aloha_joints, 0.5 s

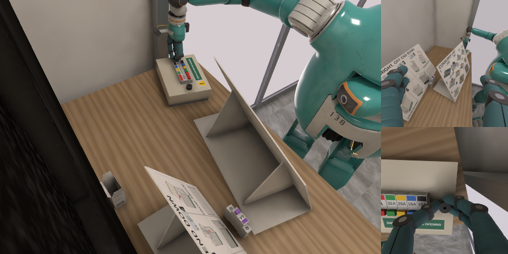R joints -42 54 59 108 77 -98 102, 98 -641 76, 1 0 -100, -56 -83 -1, 9, tips 0 -16 145, 12 6 145, -12 14 146. L joints 69 49 -4 93 -60 92 -123, 452 117 413, -9 -91 -40, -100 10 0, 126, tips 0 75 145, 12 -74 147, -12 -74 147. Torso joints 469. Base. Camera 818 -150 739, -55 -30 -78, -55 83 7
[1.207, 0.855, -0.070, 1.624, -1.050, 1.598, -2.149, 1.00, 0.000, 0.075, 0.145, 0.012, -0.074, 0.147, -0.012, -0.074, 0.147, -0.738, 0.948, 1.028, 1.890, 1.343, -1.719, 1.778, 0.07, 0.000, -0.016, 0.145, 0.012, 0.006, 0.145, -0.012, 0.014, 0.146, 0.469, 0.000, 0.000, 0.000]

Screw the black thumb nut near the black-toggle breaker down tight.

[1.207, 0.855, -0.070, 1.623, -1.050, 1.598, -2.149, 1.00, 0.000, 0.075, 0.145, 0.012, -0.074, 0.147, -0.012, -0.074, 0.147, -0.708, 0.931, 1.037, 1.884, 1.322, -1.751, 2.411, 0.00, 0.000, -0.002, 0.139, 0.012, 0.000, 0.142, -0.012, 0.001, 0.141, 0.469, 0.000, 0.000, 0.000]
